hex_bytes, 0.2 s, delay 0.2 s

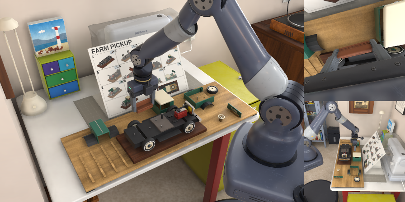R -36 720 907, -1 100 1, 82 0 57, 74. Camera 822, 0 61 79, 100 0 0

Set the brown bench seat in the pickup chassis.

71A79C7797F57F54946EE
